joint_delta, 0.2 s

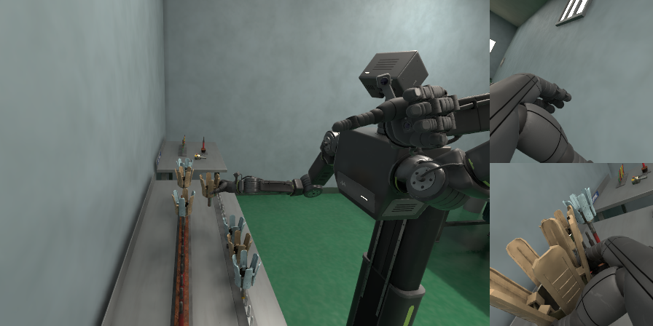R joints -8 34 4 104 -25 -45 141, 530 -463 255, 93 6 -36, 6 -100 -2, 65, tips 13 0 105, 17 78 107, 3 77 105, -10 77 102, -23 75 91. L joints 20 137 -6 136 -148 74 -3, 449 419 732, 98 16 -15, 9 -91 -41, 81, tips 13 10 103, 18 -89 104, 3 -90 105, -11 -90 102, -24 -88 86. Torso joints 859. Base. Camera 635 658 757, -21 -93 -31, -98 20 7

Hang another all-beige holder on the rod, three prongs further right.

R395431521565391505557485t500537495i500486501m500488498r500493500l500501500 L501500500500500499499500 B500500500
